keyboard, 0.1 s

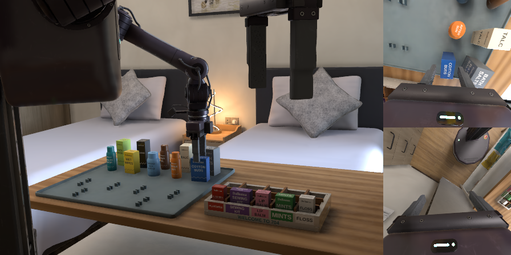R 91 44 472, 0 100 0, -20 0 98, 110. L 12 358 1372, 0 100 0, 33 0 94, 54. Base. Camera 448, -1 19 98, 100 4 0

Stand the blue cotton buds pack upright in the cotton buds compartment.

L> f4 x23
